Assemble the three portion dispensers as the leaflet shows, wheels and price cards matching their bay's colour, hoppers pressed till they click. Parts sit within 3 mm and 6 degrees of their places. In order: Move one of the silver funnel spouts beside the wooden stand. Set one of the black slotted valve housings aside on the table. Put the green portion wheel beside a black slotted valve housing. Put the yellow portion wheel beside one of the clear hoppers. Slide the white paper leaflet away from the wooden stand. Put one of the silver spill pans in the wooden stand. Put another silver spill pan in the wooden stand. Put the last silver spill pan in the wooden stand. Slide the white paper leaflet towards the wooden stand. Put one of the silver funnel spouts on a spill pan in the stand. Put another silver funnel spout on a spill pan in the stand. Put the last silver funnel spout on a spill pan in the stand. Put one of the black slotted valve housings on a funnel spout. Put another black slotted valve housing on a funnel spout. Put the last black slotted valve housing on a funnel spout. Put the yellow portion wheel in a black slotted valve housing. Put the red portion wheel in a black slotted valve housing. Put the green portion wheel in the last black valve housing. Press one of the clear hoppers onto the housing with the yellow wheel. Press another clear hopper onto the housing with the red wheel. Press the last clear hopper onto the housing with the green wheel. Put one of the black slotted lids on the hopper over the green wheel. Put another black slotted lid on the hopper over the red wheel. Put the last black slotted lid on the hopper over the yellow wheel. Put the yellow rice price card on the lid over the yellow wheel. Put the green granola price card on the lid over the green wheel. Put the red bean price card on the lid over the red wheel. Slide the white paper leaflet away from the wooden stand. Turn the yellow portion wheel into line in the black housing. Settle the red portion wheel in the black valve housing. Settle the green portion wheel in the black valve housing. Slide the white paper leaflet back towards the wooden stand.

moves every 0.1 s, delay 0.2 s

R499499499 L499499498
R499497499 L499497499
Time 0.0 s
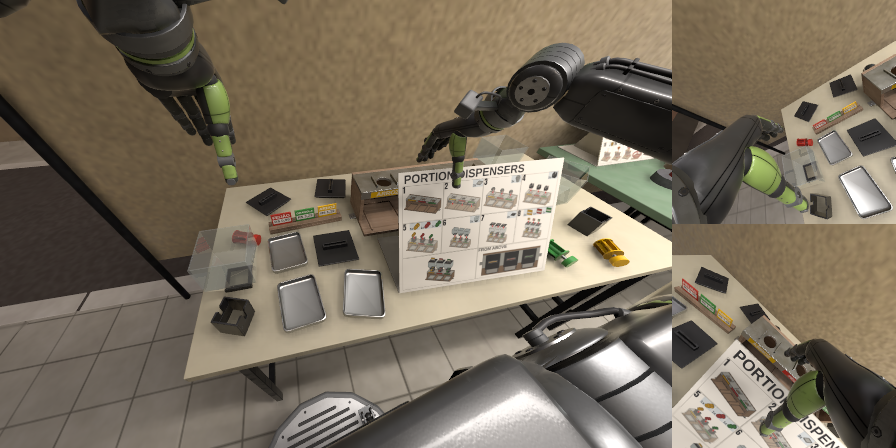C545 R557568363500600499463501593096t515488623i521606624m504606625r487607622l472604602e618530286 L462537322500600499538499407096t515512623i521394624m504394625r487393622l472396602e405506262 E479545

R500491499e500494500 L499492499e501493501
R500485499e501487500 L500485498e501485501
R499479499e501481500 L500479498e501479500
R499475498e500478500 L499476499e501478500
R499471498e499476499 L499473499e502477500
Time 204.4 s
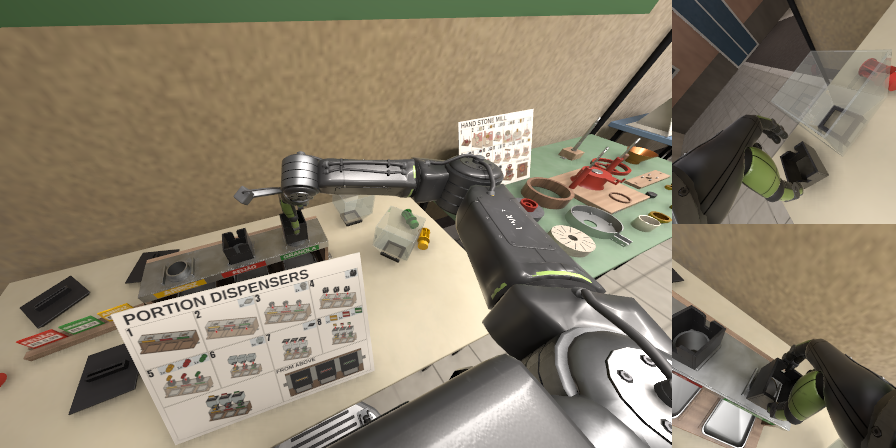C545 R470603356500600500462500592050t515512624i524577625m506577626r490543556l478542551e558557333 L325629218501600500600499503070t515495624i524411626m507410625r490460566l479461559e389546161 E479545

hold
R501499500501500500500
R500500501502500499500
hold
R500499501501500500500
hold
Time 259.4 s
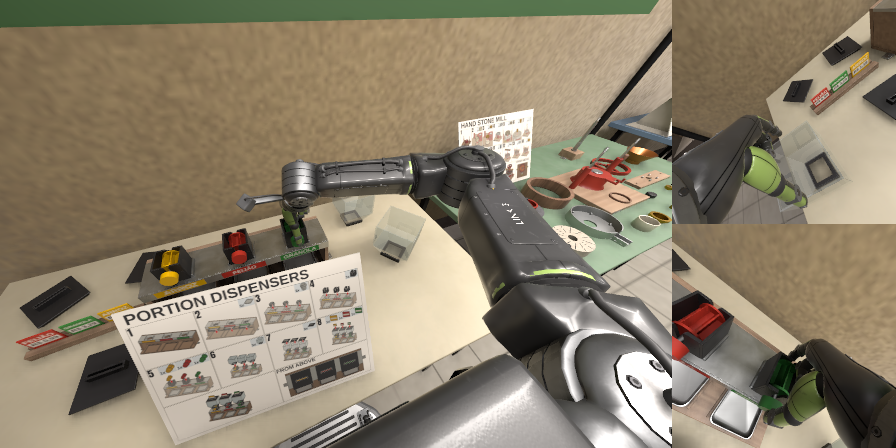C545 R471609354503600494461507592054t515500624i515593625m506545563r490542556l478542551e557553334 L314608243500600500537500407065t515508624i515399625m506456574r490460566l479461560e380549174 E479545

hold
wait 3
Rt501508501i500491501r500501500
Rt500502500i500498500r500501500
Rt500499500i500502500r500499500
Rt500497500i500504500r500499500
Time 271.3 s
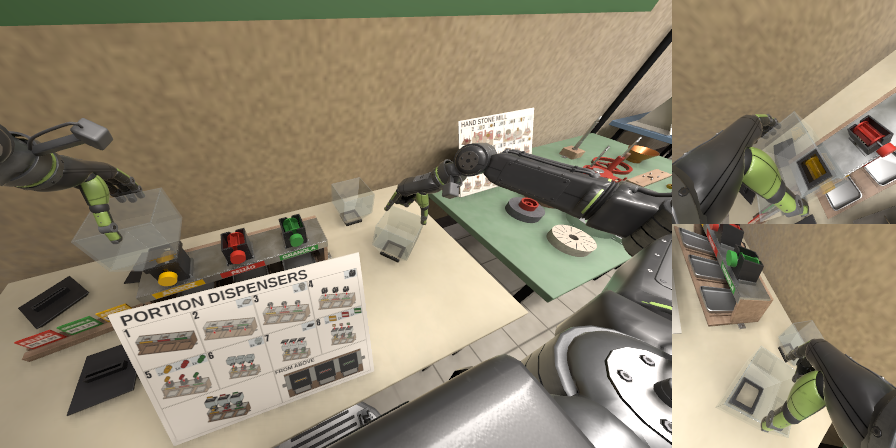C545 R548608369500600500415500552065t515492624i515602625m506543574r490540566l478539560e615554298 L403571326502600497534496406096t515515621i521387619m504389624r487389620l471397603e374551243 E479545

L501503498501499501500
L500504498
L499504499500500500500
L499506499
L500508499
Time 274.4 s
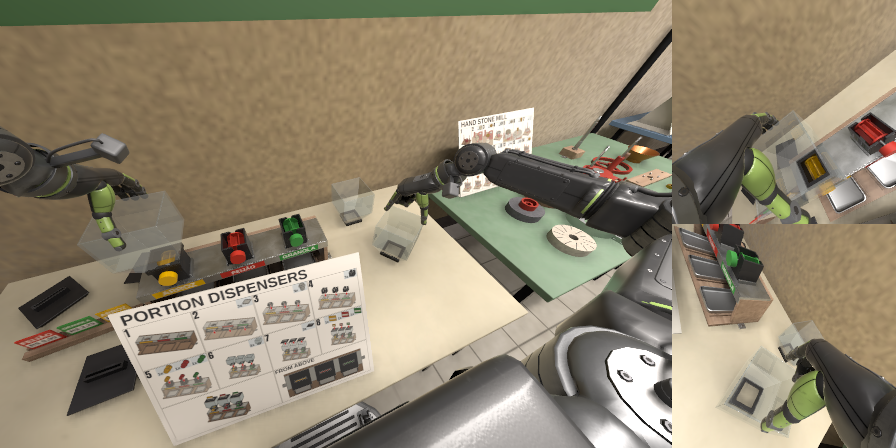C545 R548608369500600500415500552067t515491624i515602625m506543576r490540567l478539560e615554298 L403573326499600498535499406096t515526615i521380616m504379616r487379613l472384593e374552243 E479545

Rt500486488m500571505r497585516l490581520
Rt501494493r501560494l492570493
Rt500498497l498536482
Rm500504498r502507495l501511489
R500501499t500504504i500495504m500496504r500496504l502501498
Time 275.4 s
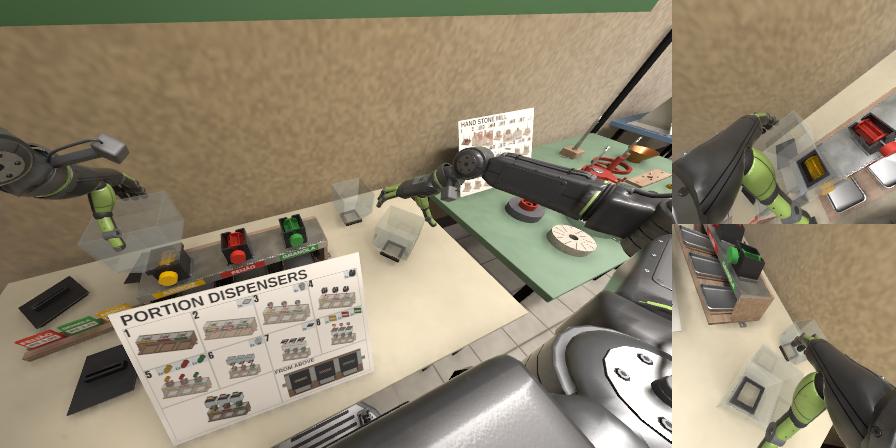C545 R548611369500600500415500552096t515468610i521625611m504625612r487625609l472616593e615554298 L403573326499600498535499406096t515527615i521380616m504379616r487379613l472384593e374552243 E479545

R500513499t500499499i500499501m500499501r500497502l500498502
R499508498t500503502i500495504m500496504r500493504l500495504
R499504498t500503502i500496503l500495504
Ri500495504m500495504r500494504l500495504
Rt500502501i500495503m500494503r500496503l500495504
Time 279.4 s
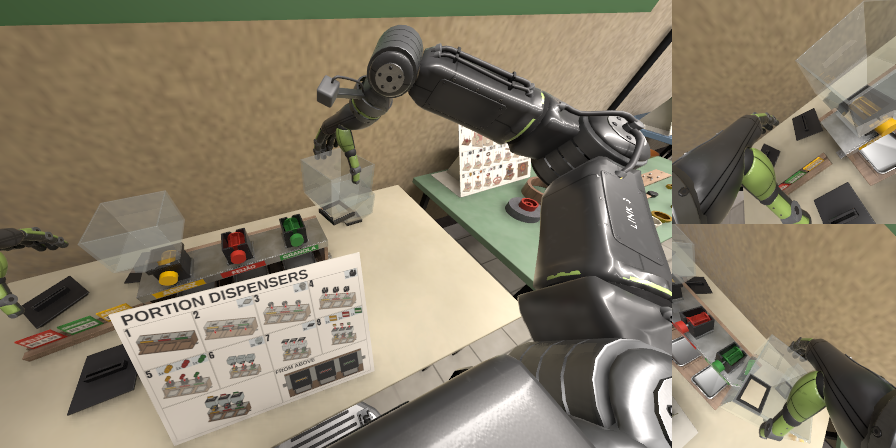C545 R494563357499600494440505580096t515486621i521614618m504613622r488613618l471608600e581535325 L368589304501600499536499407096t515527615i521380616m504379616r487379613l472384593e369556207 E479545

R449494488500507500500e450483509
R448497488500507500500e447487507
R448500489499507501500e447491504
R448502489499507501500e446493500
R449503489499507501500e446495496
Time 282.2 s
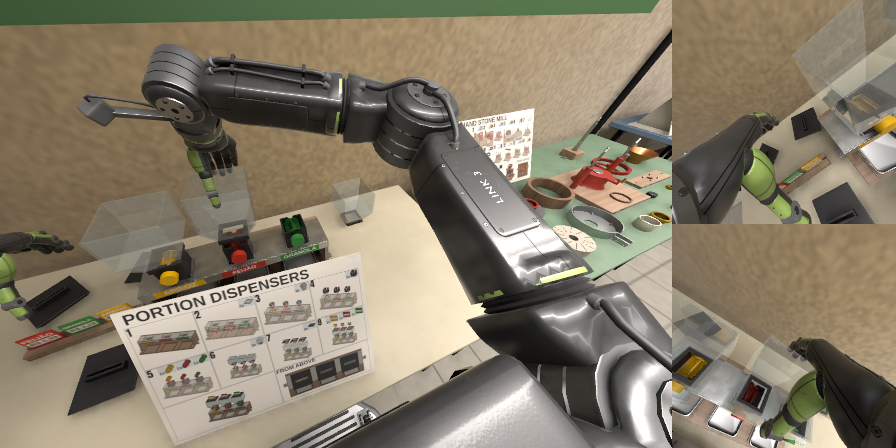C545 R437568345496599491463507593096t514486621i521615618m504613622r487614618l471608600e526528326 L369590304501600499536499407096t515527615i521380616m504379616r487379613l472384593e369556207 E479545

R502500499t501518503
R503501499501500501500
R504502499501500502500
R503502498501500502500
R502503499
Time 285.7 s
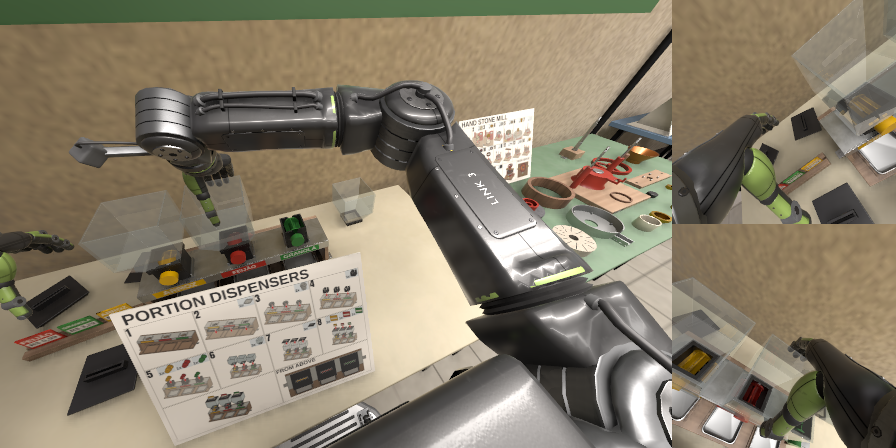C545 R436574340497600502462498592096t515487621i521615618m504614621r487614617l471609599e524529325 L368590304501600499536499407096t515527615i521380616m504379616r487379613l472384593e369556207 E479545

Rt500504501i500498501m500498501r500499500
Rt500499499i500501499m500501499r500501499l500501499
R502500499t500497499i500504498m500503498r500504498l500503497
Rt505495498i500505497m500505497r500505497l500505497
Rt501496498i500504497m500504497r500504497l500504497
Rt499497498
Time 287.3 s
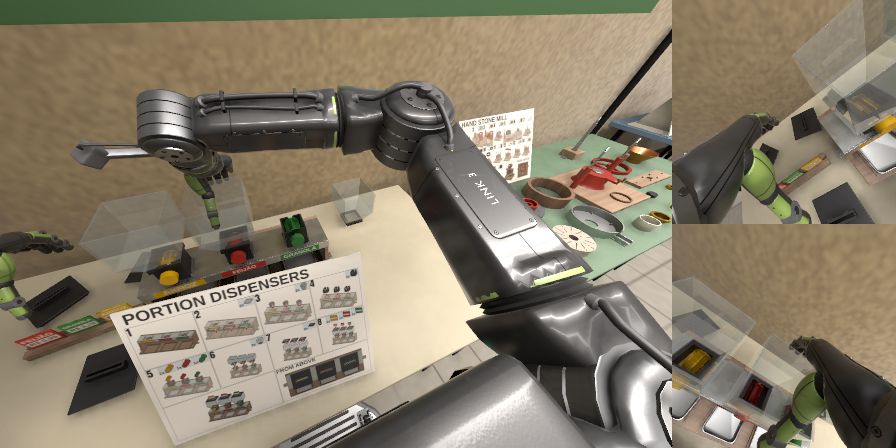C545 R436575340497600502462497592096t515474615i521619615m504620617r487621612l471617592e525529326 L369590304501600499536499407096t515527615i521380616m504379616r487379613l472384593e369556207 E479545

Lt501488507i502512507m502512507r502574463l506569492
Lt502491504i501508504m502510505r502552454l506564460
Lt499495502r501516465
Lm500502501r501503484
Ll501499491
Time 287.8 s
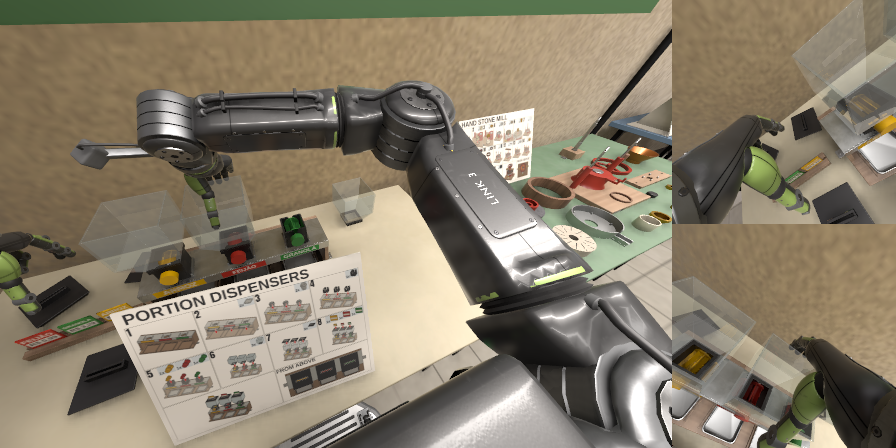C545 R436575340497600502462497592096t515474615i521619615m504620617r487621612l471617592e525529326 L369590304501600499536499407096t517513623i524393624m507393625r489460574l478462569e369556207 E479545

R502497499 Lr501501497
R502489499 Lr500500498
R502479500 Ll500500499
R506469503
R513464509t500497498i500503498m500502498r501502499l500502498
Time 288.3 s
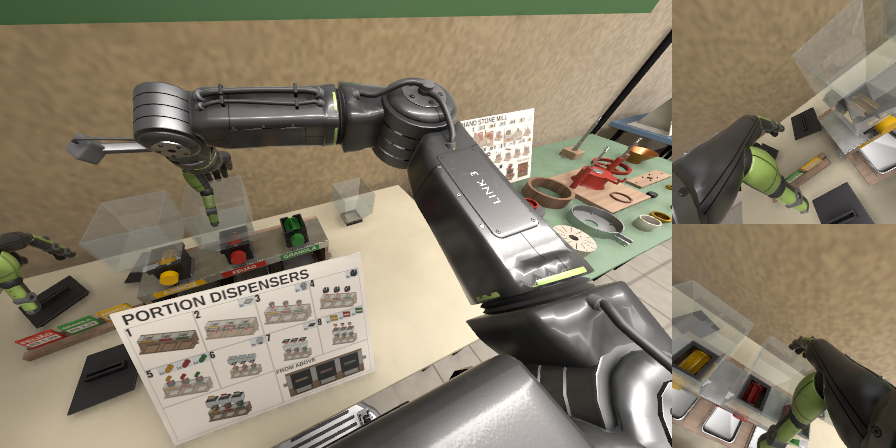C545 R436572340497600502462497592096t515474615i521619616m504620617r487621612l471617592e525528325 L369590304501600499536499407096t515513623i524394624m506393625r490460567l479461560e370556207 E479545

R524467519499500499500e518486500
R534475527
R539486532
R539497532
R538509532
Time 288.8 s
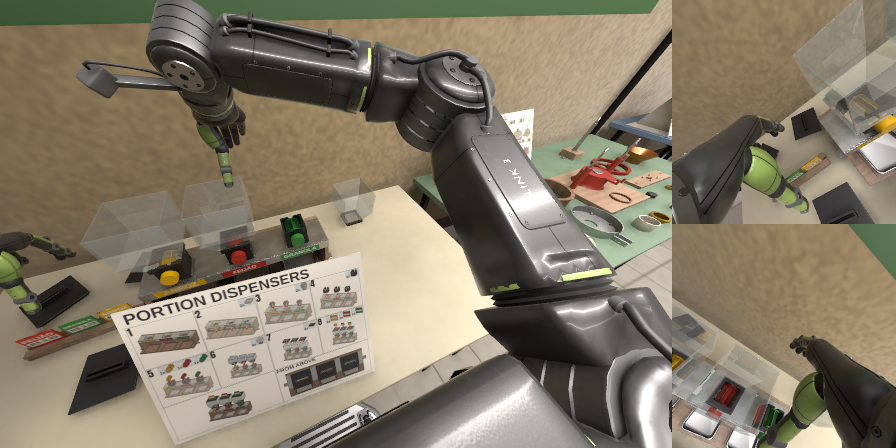C545 R449556352498600501462499592096t515472613i521622614m504622615r488623612l471619591e537522326 L369590305501600499536499407096t515513623i524394624m506393625r490460566l478461560e369556207 E479545

R536518530e531513507
R536524529
R535525528500500499500
R535526528
R535525529
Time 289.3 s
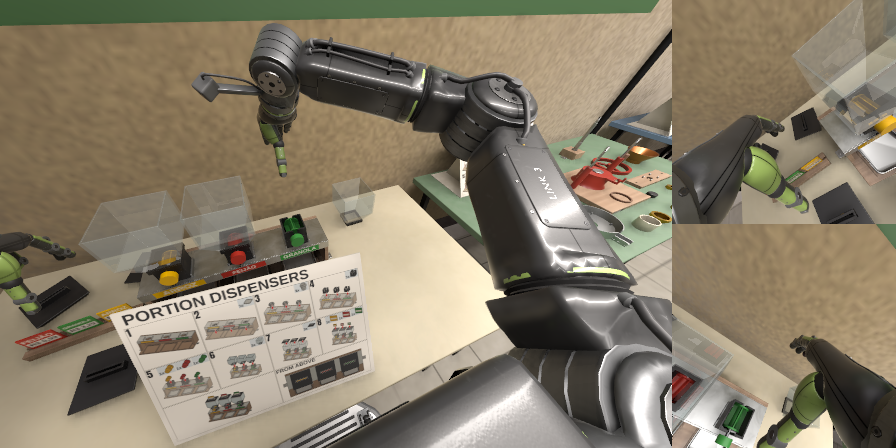C545 R467565367499600501461499592096t515472613i521622614m504622615r488623611l471619591e551528330 L368590304501600499536499407096t515513623i524394624m506393625r490460566l478461560e369556207 E479545

R535525529e525516500
R536526529e523514499
R535525529500500500500
R534525528
R535526529
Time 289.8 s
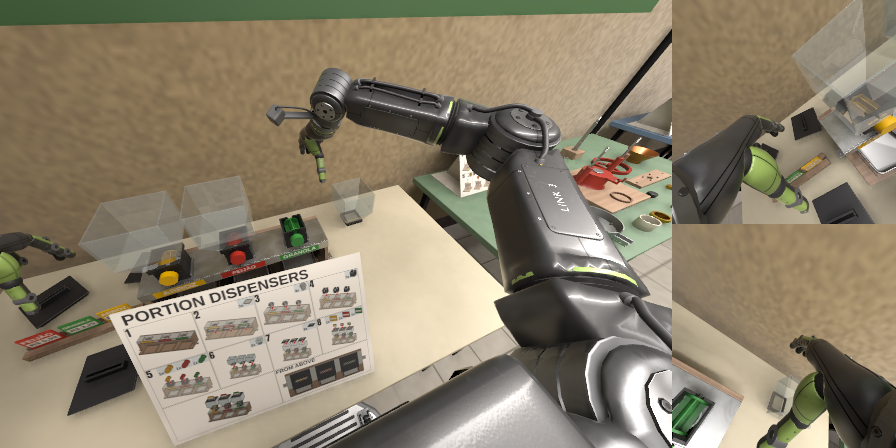C545 R485579384500600500461500592096t515472613i521622614m504622615r488623611l471619591e565538330 L368590304501600499536499407096t515513623i524394624m506393625r490460566l478461560e369556207 E479545

R535525529500500499500
R535525528
R534525528
R532524526e505512499
R528524523e501510500
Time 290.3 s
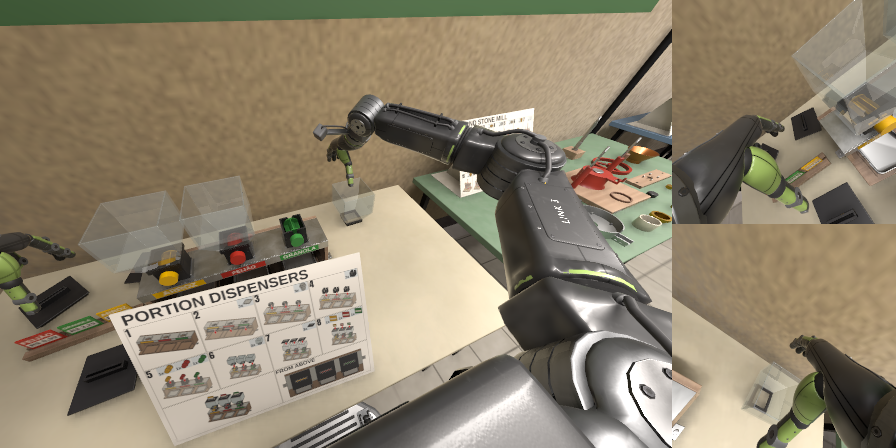C545 R504594400501600499461501592096t515472613i521622614m504622615r488623611l471619591e573547330 L368590304501600499536499407096t515513623i524394624m506393625r490460566l478461560e369556206 E479545

R518523515
R509520506
R503513501
R502508500
hold
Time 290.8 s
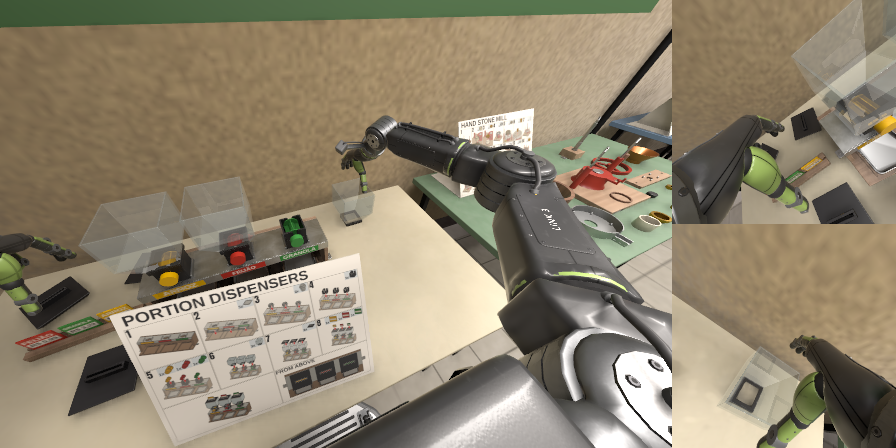C545 R514607409500600500461501592096t515472613i521622614m504622615r488623611l471619591e574553329 L368591304501600499536499407096t515513623i524394624m506393625r490460566l478461560e369556206 E479545

hold
hold
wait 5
R500501499
R500508499
R500517499
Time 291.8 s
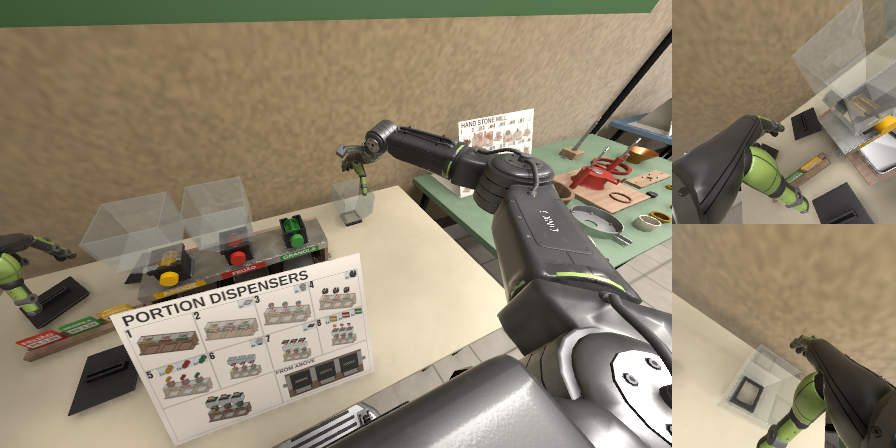C545 R514609409501600500461500592096t515472613i521622614m504622615r488623611l471619591e574555329 L368590304501600499536499407096t515513623i524394624m506393625r490460566l478461560e369556206 E479545

R501522499
R501523499t500504503i500495504m500495504r500494504l500495504
R501517499t500505503
R500510499i500494504m500495504l500496504
Ri500498500m500494503r500495503l500497503
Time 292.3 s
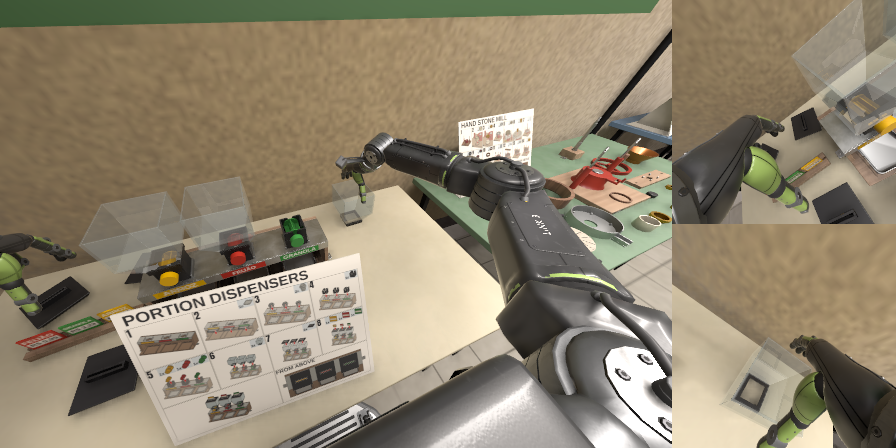C545 R514618409501600500461500592096t515472614i521621614m504621616r488622612l472618592e573559329 L368590304501600499536499407096t515513623i524394624m506393625r490460566l478461560e369556206 E479545

R501501499t500501501i500499500m500494503r500495503l500496504
Rt500502501m500494503r500496503l500495504
Rt500503502i500502500m500501500r500496503l500496503
Rt500504502i500501499r500495503l501492506
Rt500504502r499494503l500492505
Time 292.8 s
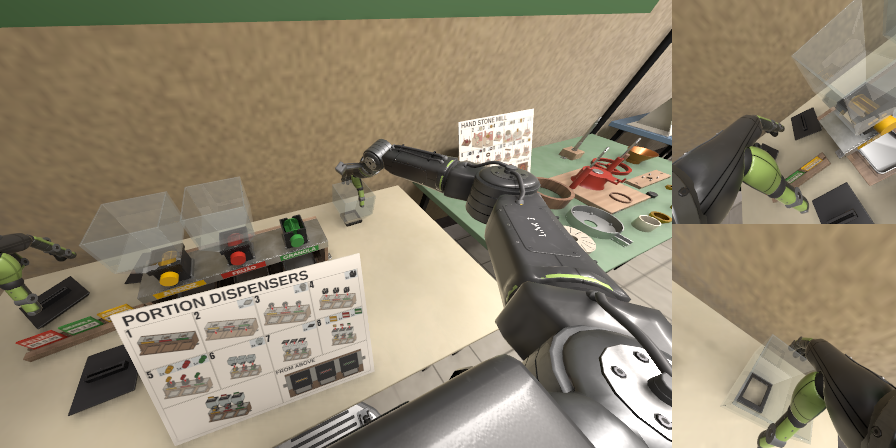C545 R514621409500600500461500592096t515477617i521617617m504613621r488613618l471611598e573560329 L368590304501600499536499407096t515513623i524394624m506393625r490460566l478461560e369556206 E479545

Rr499500500l500497502
Ri500497502m500497501r500500499l500502498
Rt500507502i500495503m500496501
Rt500508502i500494503m500495501r501498501l501501499
Rt500509503i500495503m500496502r500499500
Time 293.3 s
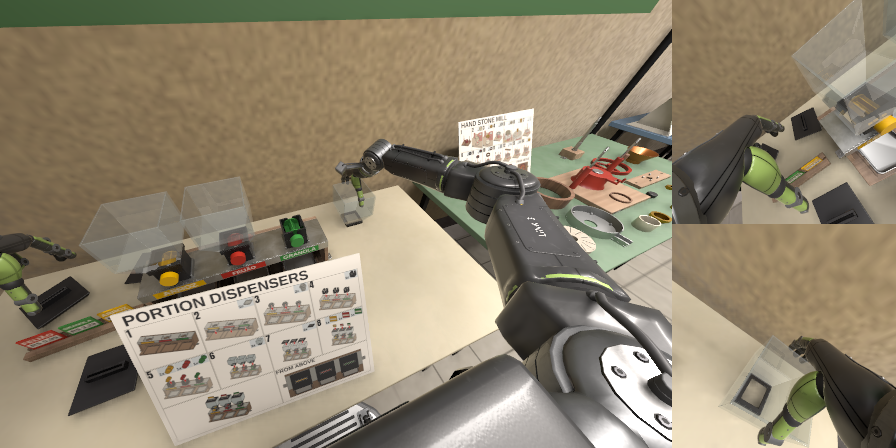C545 R514621409501600500461500592096t515481619i521618616m504615621r487611620l471606601e573560329 L368590304501600499536499407096t515513623i524394624m506393625r490460566l478461560e369556206 E479545

Rt500509502i500496502r500498501
Ri500495502m500496501r500497501
R500500499t500511503i500493503m500494501l499500500
Rt499511503i500492503m500493501r501495501
Rt499512503
Rt499514503i500492503
Rt499516503i500492503r500497501
R500495499t499516504m501493502
R500486499t499517504i500490504m501492502r501496501
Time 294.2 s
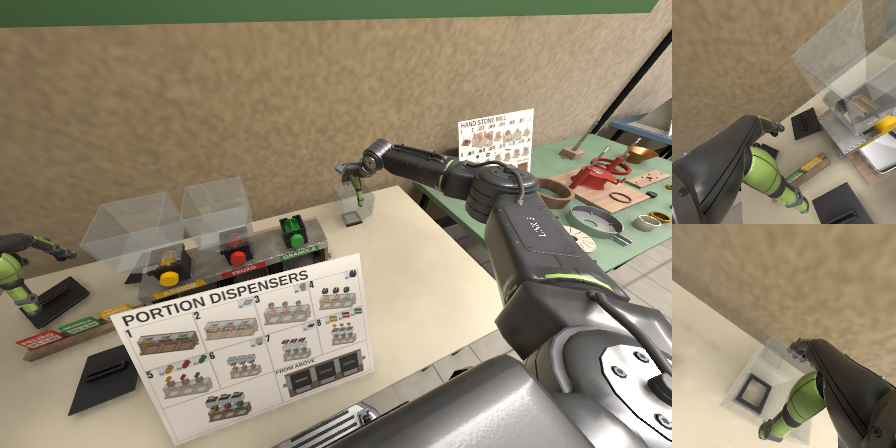C545 R513621409501600500461501592096t516485621i521613619m504612622r487611619l472604602e572560330 L368590304501600499536499407096t515513623i524394624m506393625r490460566l478461560e369556207 E479545

R501473500t498518504m501491502e502486501
R501460499500500501500
R497452494499500501500
R491449488
R485454481498500500500
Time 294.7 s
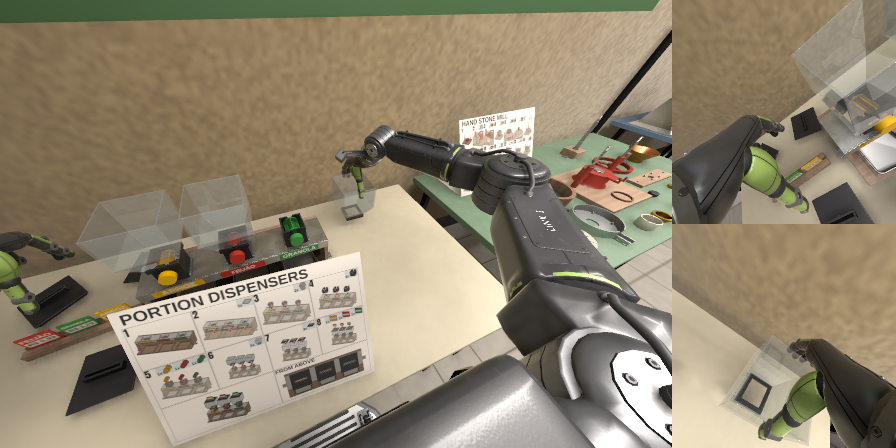C545 R513610409500600499461501592096t516485621i521613619m504612623r488611619l472604602e574554329 L368589304501600499536499407096t515513623i524394624m506393625r490460566l478461560e369556206 E479545

R480457476
R478459473498500501500e497479499
R478459472498500501500e495478499
R477460471498500501500e493479499
R476463470
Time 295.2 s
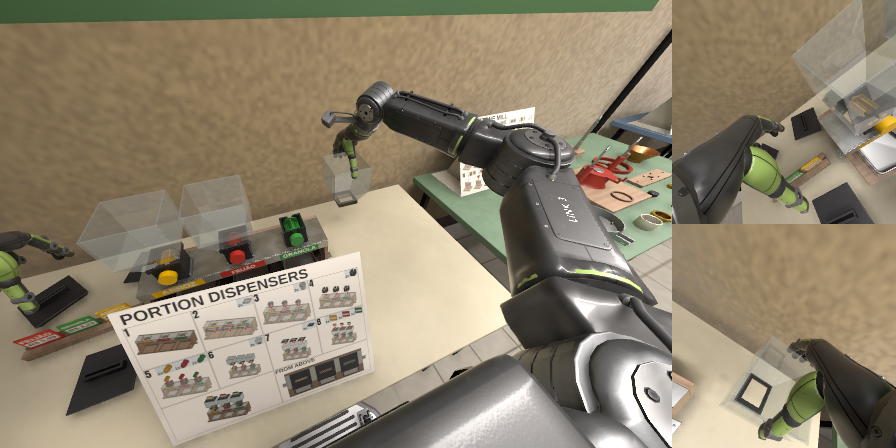C545 R505586399499600497461503592096t516485621i521613619m504612623r488611619l472604602e574544329 L368589304501600499536499407096t515513623i524394624m506393625r490460566l478461560e369556206 E479545

R474465468498500500500
R471472464497500500500
R469479462
R468486460498500501500t498519503m501492501r500495502l499501499
R468492460e481489501
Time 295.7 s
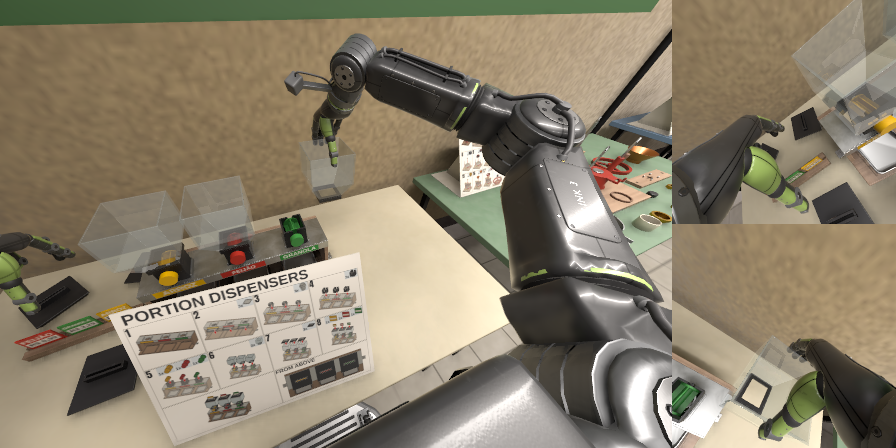C545 R490567382498600493462506592096t516485621i521613619m504612623r488611619l472604602e569534329 L368590304501600499536499407096t515513623i524394624m506393625r490460566l478461560e369556206 E479545

R469495462498499501500e481489500
R475501469t497517503i500489504r501493502
R484509479499500501500
R493512489
R499510496
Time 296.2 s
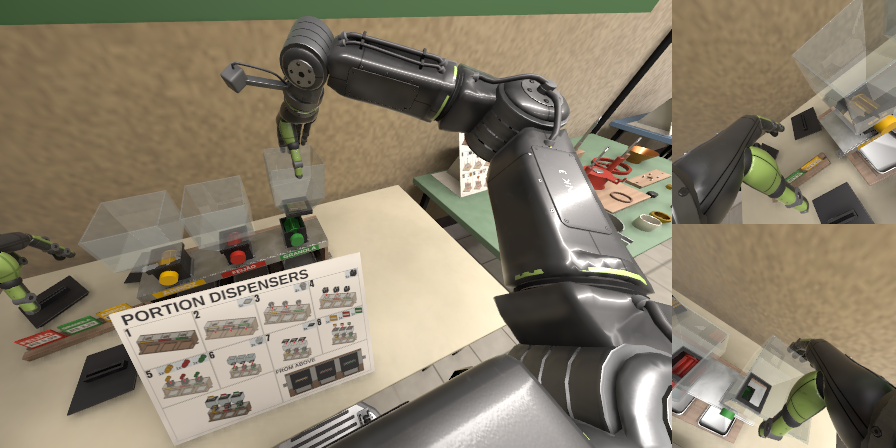C545 R473564362497600491461507592096t516486621i521614619m504612622r487612619l472604603e560528329 L368590304501600499536499407096t515513623i524394624m506393625r490460566l478461560e369556207 E479545

R501505499
R502501500
hold
hold
hold
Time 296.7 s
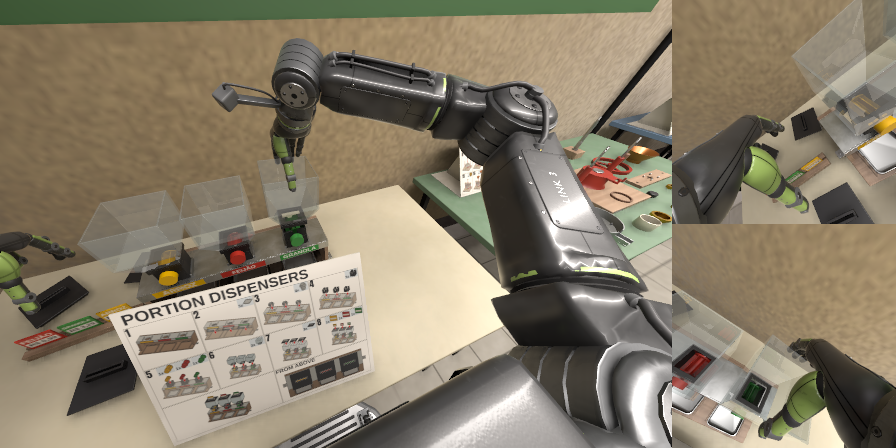C545 R471568359497599490461508592096t516486621i521614619m504612622r488612619l472604603e559530330 L368590304501600499536499407096t515513623i524394624m506393625r490460566l478461560e369556207 E479545

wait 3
Rt496517503m500491502r500492503l499503498
hold
R502498499
Ri501489504r501491503
hold
hold
R502500500500499500500
R503502500500497501500
R504503500
R503503500t497517503i500490504r500490503
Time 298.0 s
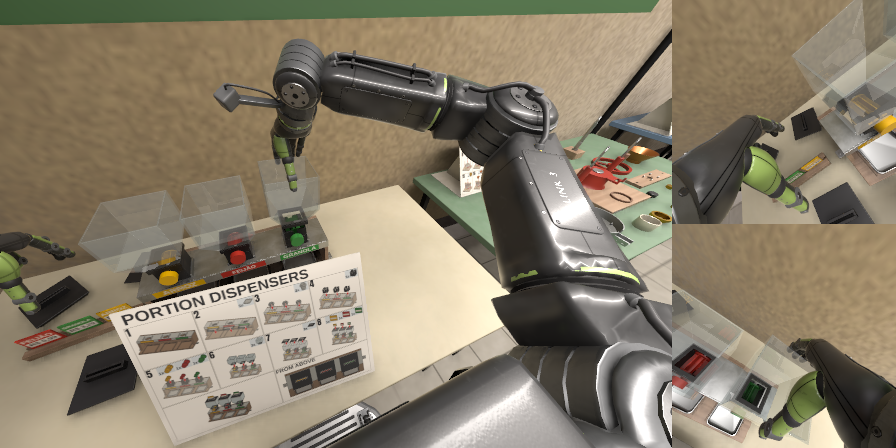C545 R471569359497599490460508591096t515486621i521614619m504612623r488612620l472604602e559531330 L368590304501600499536499407096t515513623i524394624m506393625r490460566l478461560e369556207 E479545

R501503498
R500501496
R499499496
R499499496
R500499495501499500500
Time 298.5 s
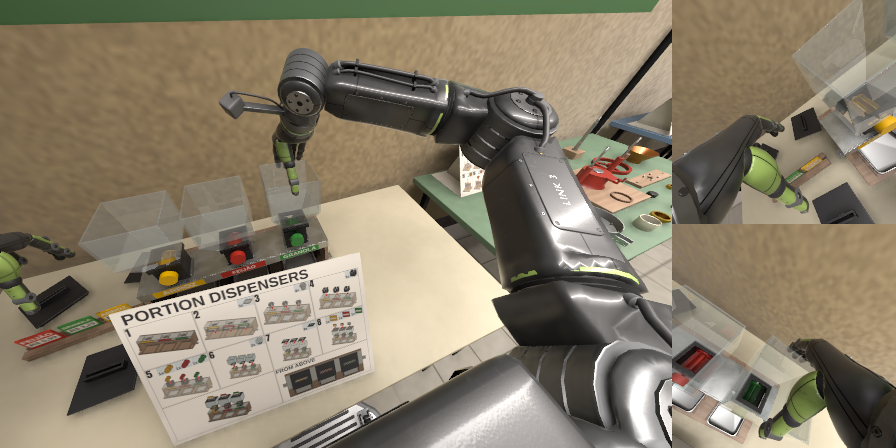C545 R472571358496599490459508591096t515486621i521614619m504612623r487611620l472604602e560532330 L368590304501600499536499407096t515513623i524394624m506393625r490460566l478461560e369556207 E479545

R500500495502499499500
R500500495502500499500
R500500495503500499500
R500499495503500499500
R500499495503500499500
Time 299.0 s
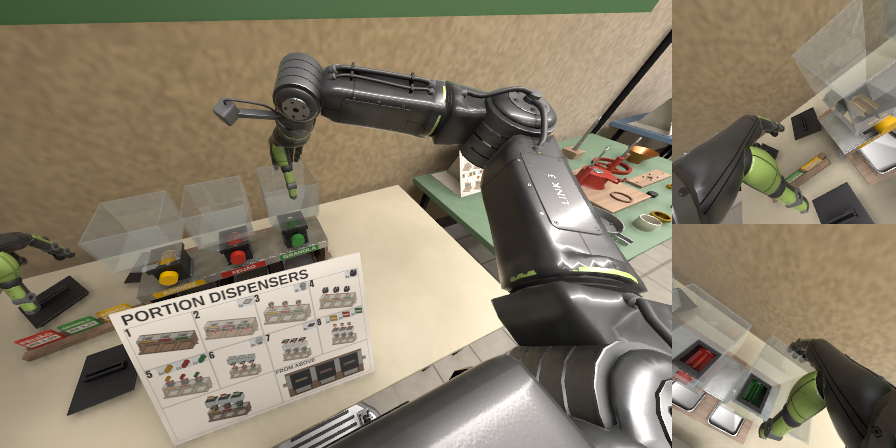C545 R471571356497600493458505591096t515486621i521614619m504612623r487612620l472604602e560532330 L368590304501600499536499407096t515513623i524394624m506393625r490460566l478461560e369556207 E479545

R500501496503500498500
R501502496503501498500
R501503496t497516503r501490503l500501499
R501503497501500500500
R501504499
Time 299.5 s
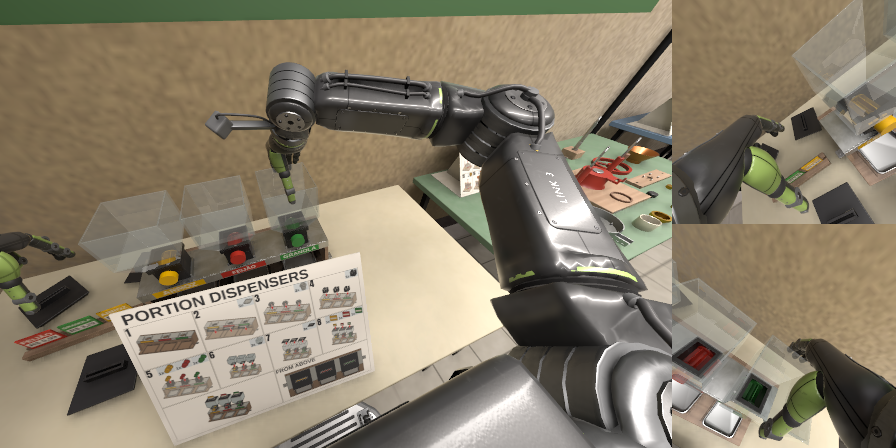C545 R470573354500600499459501591096t515486621i521614619m504612623r487611620l472605602e558531330 L368590304501600499536499407096t515513623i524394624m506393625r490460566l478461560e369556207 E479545

R502506499
R502508499
R501510500
R501512500
R502514499
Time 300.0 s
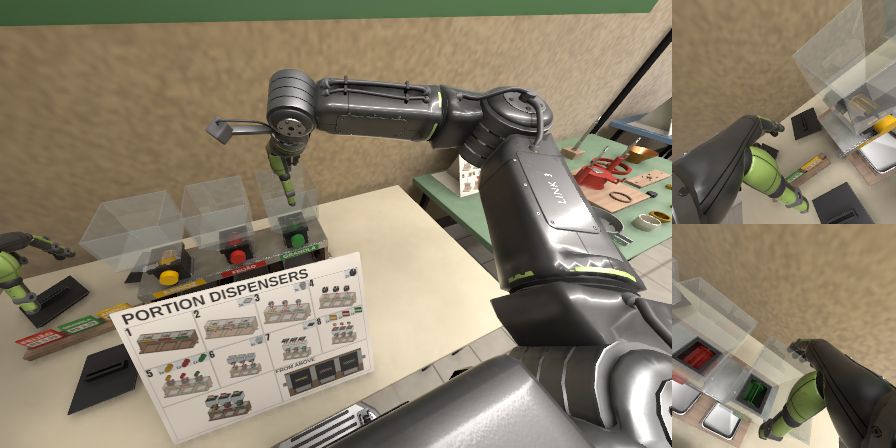C545 R470573355500600500459500591096t515485621i521614619m504612623r488611620l473603603e558532331 L368590305501600500536499407096t515513623i524394624m506393625r490460566l478461560e369556207 E479545

R502517500t500520504i500489504r500495501e501504501
R502518500
R501499500499500500500
R501499500499500499500m500492502r500496501
hold
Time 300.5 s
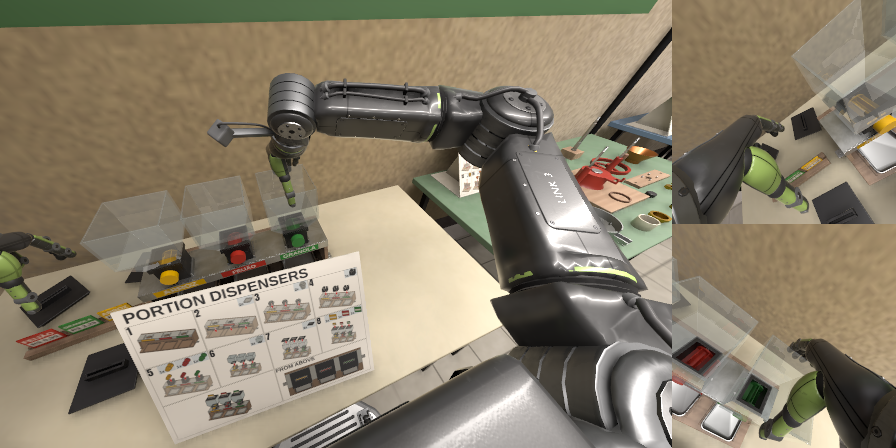C545 R470574355499600500459499591096t515485621i521614619m504612623r487612619l473604602e558531331 L368590305501600500536499407096t515513623i524394624m506393625r490460566l478461560e369556208 E479545

hold
hold
hold
Rt499512503i500493503m500495501r500498501
R502500499t500502500i500499500m500499500r500499500l500501500
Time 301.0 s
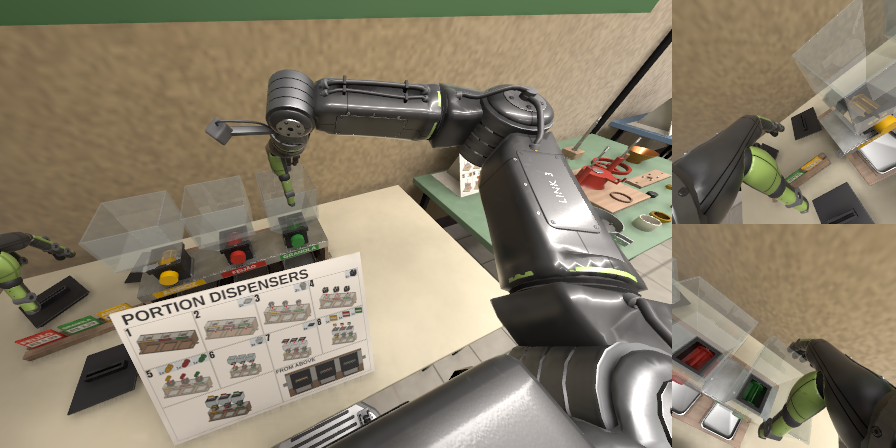C545 R470574355500600500459500591096t516486621i521614619m504612623r487612619l473604603e558531330 L368590304501600499536499407096t515513623i524394624m506393625r490460566l478461560e369556207 E479545

Rt500498499i500502499m500502499r500502499l500501499
Rt500496498i500503498m500504498r500504497l500503498
R501500499t498493497i500507495m500509494r500505496l500507495
Rt499490494i500507494m500507494r500507495l500512491
Rt499493496i500503498m500504496l499511491
Rt498496497i500498501
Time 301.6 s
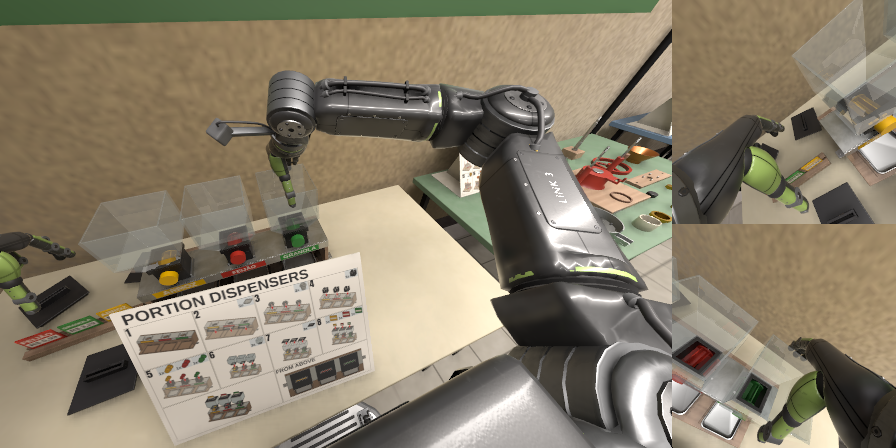C545 R470574354500600500459500591096t516481619i521619616m504617620r487616616l473607600e558531330 L368590304501600499536499407096t515513623i524394624m506393625r490460566l478461560e369556207 E479545

Rt500499499l499502498
hold
hold
R502489499 L501490499
R502478499m500499500l500501499 L501479499
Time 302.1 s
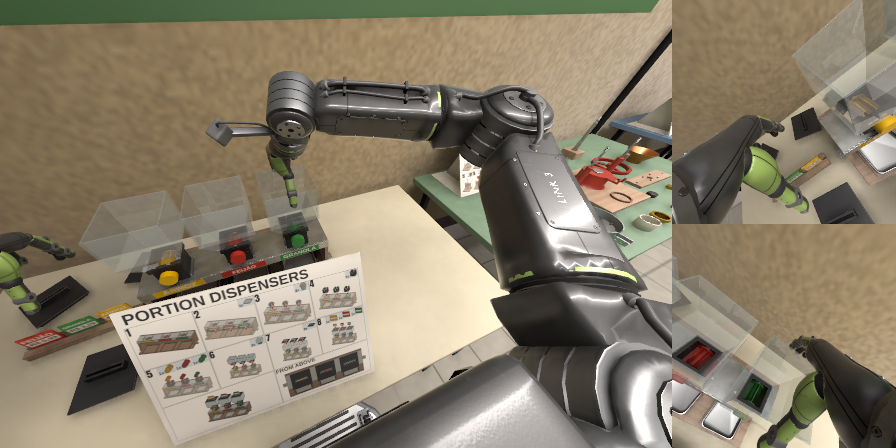C545 R470574354500600500459500591096t515474615i521620615m504621616r487621613l472617593e558531330 L368590304501600499536499407096t515513623i524394624m506393625r490460566l478461560e369556207 E479545

R501466499 L502466500
R504460498 L502457500
R521472492 L502453499
R539489486 L501453499
R549502483 L503460500
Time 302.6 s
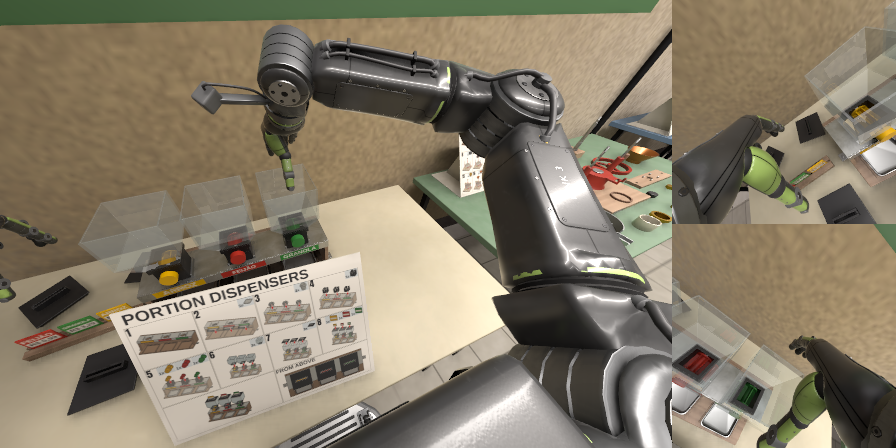C545 R471561354500600500459500591096t515474615i521620615m504620616r487621613l472616593e558526328 L368577304501600500536499407096t515513623i524394624m506393625r490460566l478461560e369554210 E479545

R551508481499501500500 L503470500
R551510480 L501481500
R550509480e547510481 L500489499
R550510481500501499500 L500495499
R551510480
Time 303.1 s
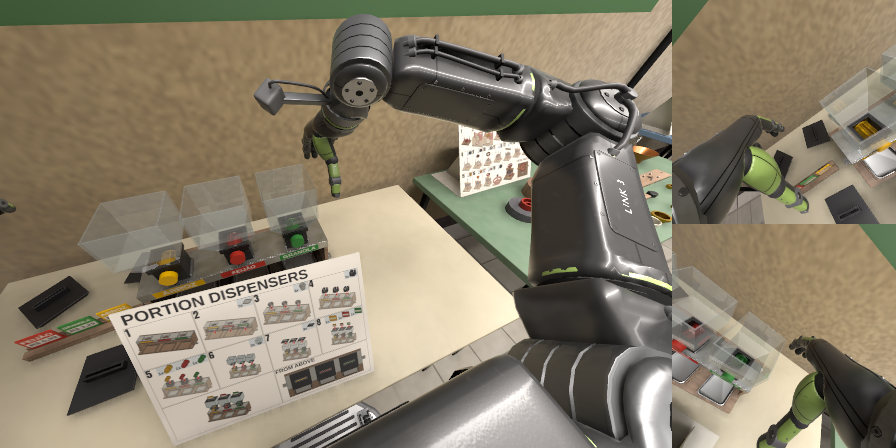C545 R495561345500600500460500592096t515474615i521620615m504620616r487621613l472616593e580529323 L368558304501600499536499407096t515513623i524394624m506393625r490460566l478461560e369550217 E479545

R551509480
R550509481499501500500
R548509482
R545509483
R536507485
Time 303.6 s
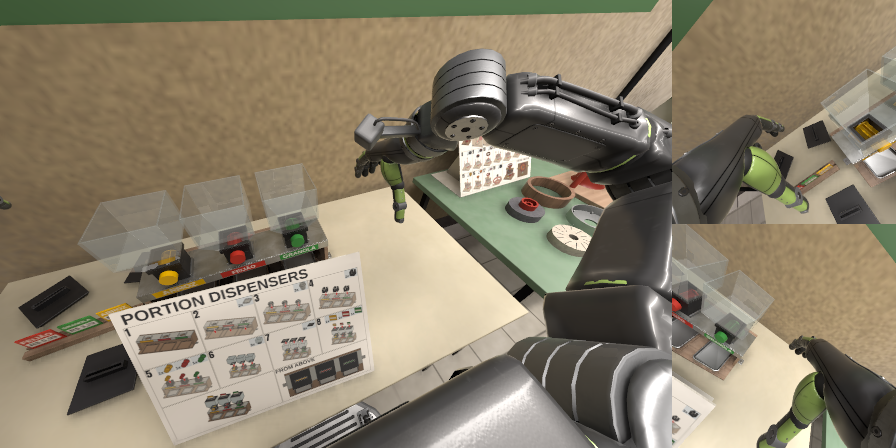C545 R522566335500600500461500592096t515474615i521620615m504620616r487621613l472616593e606538308 L368557305501600499536499407096t515513623i524394624m506393625r490460566l478461560e369549218 E479545

R527504489
R517502493
R510501497
R504500498
hold
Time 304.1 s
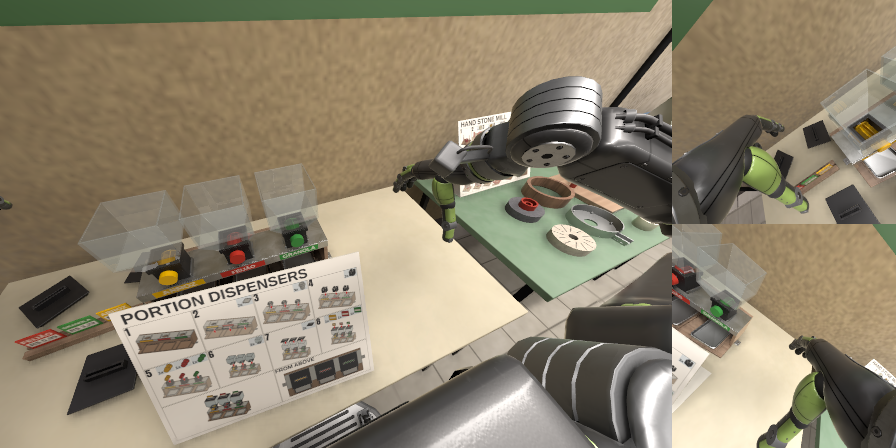C545 R540570329500600499462501592096t515474615i521620615m504620616r487621613l472616593e620549290 L368557305501600499536499407096t515513623i524394624m506393625r490460566l478461560e368549219 E479545

hold
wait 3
R500500500 L500499499
hold
hold
R500499499 L500499499
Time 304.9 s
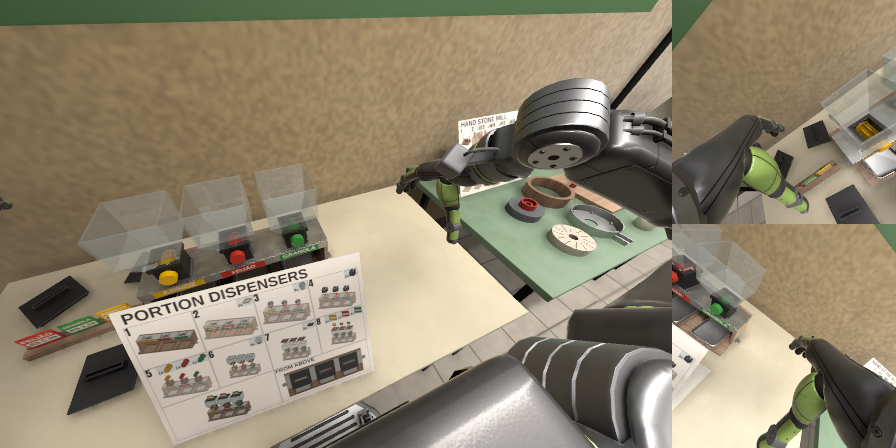C545 R540570329500600499462501592096t515474615i521620615m504620616r487621613l472616593e620549290 L368557305501600499536499407096t515513623i524394624m506393625r490460566l478461560e369549218 E479545

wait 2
B498502495
B496507486
B493512476
B490517467
B487522458
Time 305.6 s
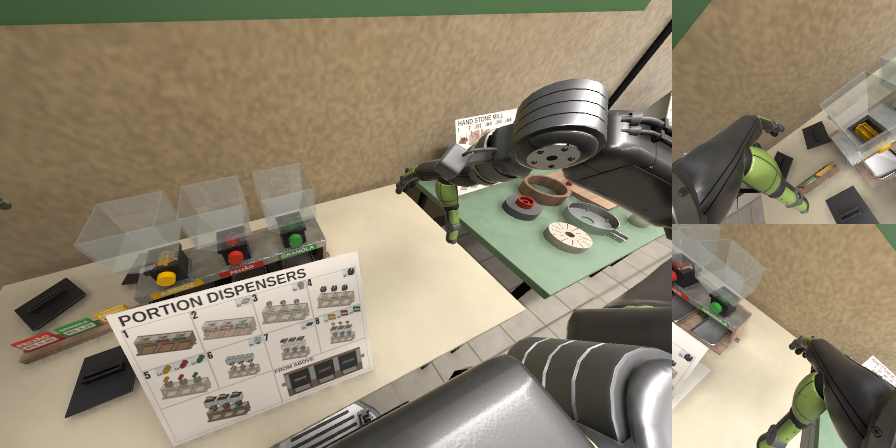C545 R540571329500600499462501592096t515474615i521620615m504620616r487621613l472616593e620548287 L368557305501600499536499407096t515513623i524394624m506393625r490460566l478461560e367549218 E479545

B485526449
B483530442
B481533436
B480535431
B479538425
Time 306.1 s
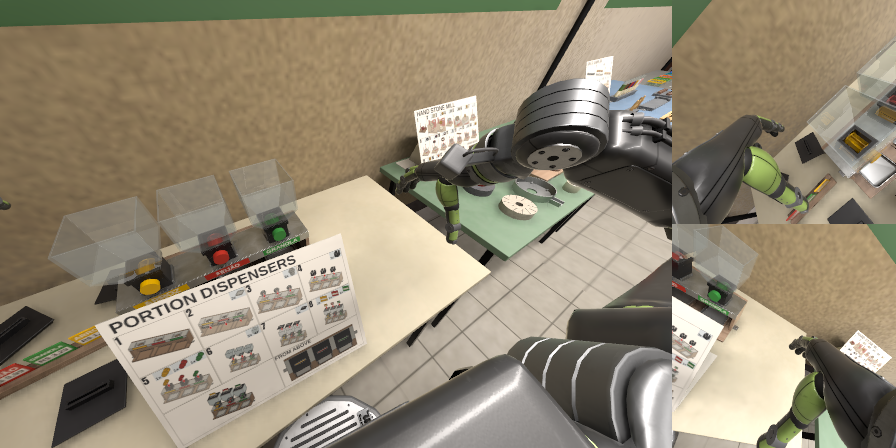C545 R540570329500600499462501592096t515474615i521620615m504620616r487621613l472616593e620548290 L368557304501600499536499407096t515513623i524394624m506393625r490460566l478461560e368549218 E479545

B479540423
B478542421
B478542420
B478540422
B479539424
